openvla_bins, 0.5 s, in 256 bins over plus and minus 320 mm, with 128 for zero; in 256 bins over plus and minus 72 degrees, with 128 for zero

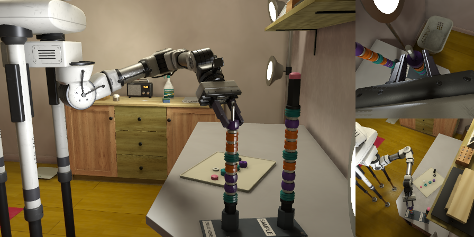R 141 7 875, 31 79 -52, -91 9 -42, 34. Base. Camera 499, -1 -98 -21

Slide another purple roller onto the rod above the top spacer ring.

128 129 128 129 128 128 118 128 128 128
